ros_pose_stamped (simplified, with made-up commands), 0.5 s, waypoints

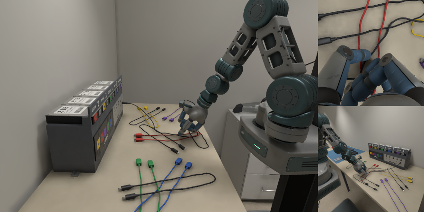R 392 -138 36, 44 -22 -87, -45 -89 0, 8, tips 0 -14 157, -23 0 96, 0 14 157, 16 0 126. Base. Camera 574 665 434, -9 -94 -33, -100 8 3
pose: {position: {x: 0.3923, y: -0.1379, z: 0.0359}, orientation: {x: 0.941, y: -0.222, z: 0.249, w: 0.057}}
gripper: {position: 0.0084}
thumb: {thumb_x: 0.0000, thumb_y: -0.0137, thumb_z: 0.1573}
index: {index_x: -0.0229, index_y: 0.0000, index_z: 0.0958}
middle: {middle_x: 0.0000, middle_y: 0.0136, middle_z: 0.1572}
ring: {ring_x: 0.0159, ring_y: 0.0000, ring_z: 0.1255}
base: {forward: 0.0000, left: 0.0000, turn_left: 0.000}

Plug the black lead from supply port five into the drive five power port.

pose: {position: {x: 0.4016, y: -0.1447, z: 0.0161}, orientation: {x: 0.942, y: -0.217, z: 0.249, w: 0.055}}
gripper: {position: 0.0097}
thumb: {thumb_x: 0.0000, thumb_y: -0.0139, thumb_z: 0.1574}
index: {index_x: -0.0237, index_y: 0.0000, index_z: 0.0971}
middle: {middle_x: 0.0000, middle_y: 0.0149, middle_z: 0.1589}
ring: {ring_x: 0.0204, ring_y: 0.0000, ring_z: 0.1202}
base: {forward: -0.0001, left: 0.0000, turn_left: 0.000}
